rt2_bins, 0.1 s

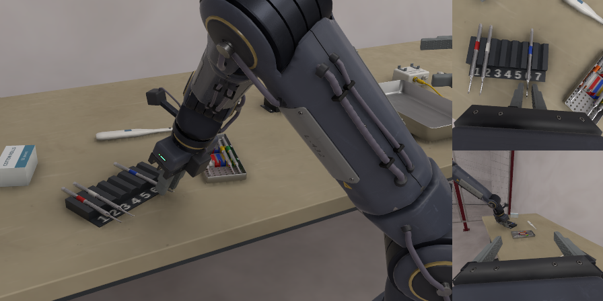R 382 -57 1091, 50 85 -13, 85 -46 25, 110. L 467 410 879, 39 22 -89, 50 -87 0, 16. Camera -274 605 1349, 82 -34 -46, -37 -93 3

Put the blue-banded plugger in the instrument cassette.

0 128 128 128 128 128 128 0 128 128 127 128 128 128 254
